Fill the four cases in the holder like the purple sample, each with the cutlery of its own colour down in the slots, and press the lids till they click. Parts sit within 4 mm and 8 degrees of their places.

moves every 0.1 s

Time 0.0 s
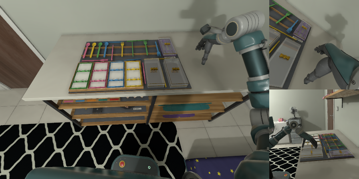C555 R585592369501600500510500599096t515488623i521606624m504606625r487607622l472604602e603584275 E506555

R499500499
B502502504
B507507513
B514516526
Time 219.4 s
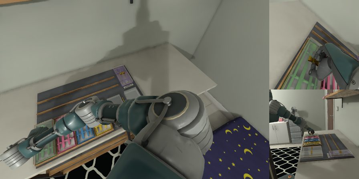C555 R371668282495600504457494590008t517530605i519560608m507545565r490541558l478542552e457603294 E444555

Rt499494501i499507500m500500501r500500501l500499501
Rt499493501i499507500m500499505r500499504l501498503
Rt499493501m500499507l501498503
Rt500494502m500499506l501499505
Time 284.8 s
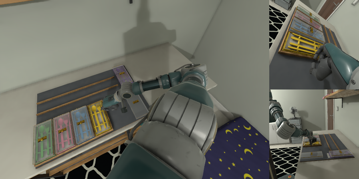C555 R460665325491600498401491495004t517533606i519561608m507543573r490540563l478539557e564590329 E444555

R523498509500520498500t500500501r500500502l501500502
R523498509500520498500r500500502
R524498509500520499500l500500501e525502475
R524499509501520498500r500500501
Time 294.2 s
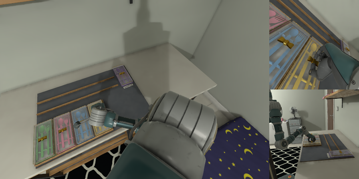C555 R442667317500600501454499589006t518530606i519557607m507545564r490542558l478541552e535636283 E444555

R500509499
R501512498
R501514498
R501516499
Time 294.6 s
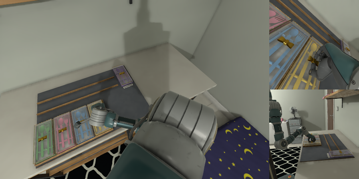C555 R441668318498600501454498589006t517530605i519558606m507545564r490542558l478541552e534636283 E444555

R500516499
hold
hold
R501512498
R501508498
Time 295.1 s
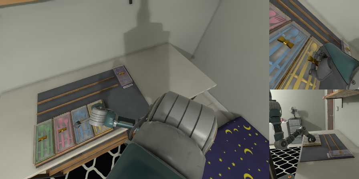C555 R441668318498600501454498589006t517530605i519558606m507545564r490542558l478541552e534636283 E444555

R501504498
R501502498
R500501498
hold
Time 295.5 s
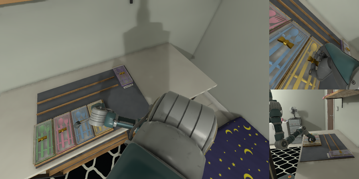C555 R442668317500600500454499589006t517530606i518558607m507545564r490542558l478541552e535636282 E444555

Rt500502499r500501500
hold
Ri500497499
Rt500500499i500499500r500499500
Rt500499500i500501500
Rt500498500
Rt500497500i500502500
Rt500497500i500503500
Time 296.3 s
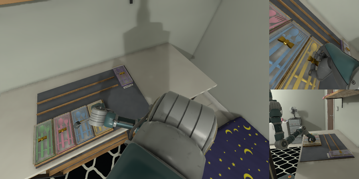C555 R442668317500600500454500589009t517528606i519559607m507545564r490541558l478541552e535636282 E444555

Rt499494501i499508500m500500502r500500501l500499501
Rt499493502i498512501m500499505r500498503l501498503
Rt499493501i498511501m500500506r500499506l501498503
R501502499i499508501m499500506l501499505
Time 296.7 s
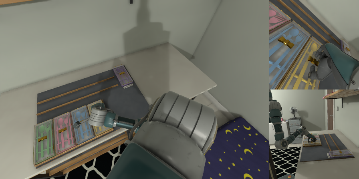C555 R442668317500600500453500589020t516522607i517570607m507544570r490540562l479539555e535636282 E444555

R501501499t501500500i499503501m499500505r500500505l500500505
R503494498t500502499i500498500
R505485497t500505499i500495499m500500498r500501499l500501499
R511472494i501495499r500500497
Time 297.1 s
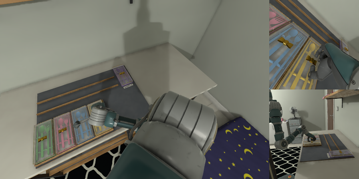C555 R443665317500600500453500589018t517524606i517569607m506544573r490540565l478539559e535636282 E444555

R516464490m500500497r500500497l501500497
R520462488t500498501i500501501m500500503r500500502l500499502e508497504
R520465489t500499501r500500502l500500502e506498505
R516472491m500500503r500500502l500500502e503499504
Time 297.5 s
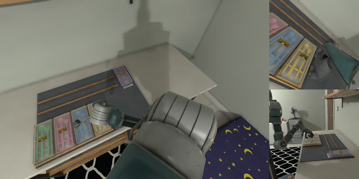C555 R451648313499600501454499589016t517525607i517568607m506544574r490540565l478539559e538635283 E444555

R511480493r500500501l501500501e500500502
R506490495i500501500r500500501
R502497498l500500501
hold
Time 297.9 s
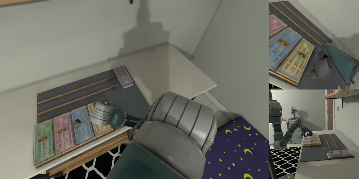C555 R453644311500600500454500589016t517525607i517569607m506544574r490540566l479539560e539635283 E444555

hold
hold
hold
hold
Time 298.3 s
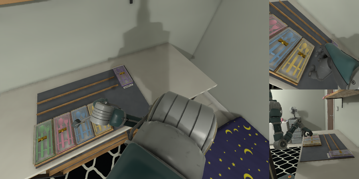C555 R453645311500600500454500589016t517525607i517569607m506544574r490540566l478539560e539635283 E444555

hold
hold
hold
hold
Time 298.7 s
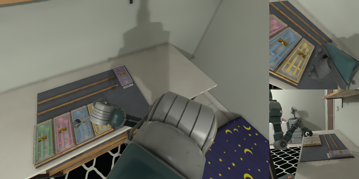C555 R453645311500600500454500589016t517525607i517569607m506544574r490540566l478539560e539635283 E444555

done
